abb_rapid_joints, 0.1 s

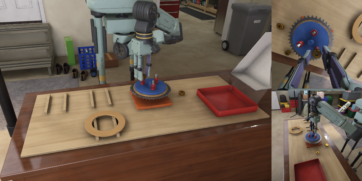R joints -43 114 68 82 68 113 -70, 727 -25 126, 0 -1 -100, 37 -93 1, 34. Torso joints 603. Base. Camera 1520 -257 520, -84 21 -50, 24 97 1
MoveAbsJ [-43.1,113.5,67.9,82.1,67.7,112.9,-70.2], vmax, fine, tool0;
g_MoveTo 33.9;
Set_torso [603.1];
Set_base [0.0,0.0,0.0];

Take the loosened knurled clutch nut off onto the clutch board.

MoveAbsJ [-42.5,112.9,67.3,81.7,68.3,113.9,-39.5], vmax, fine, tool0;
Set_base [-0.1,-0.2,0.0];
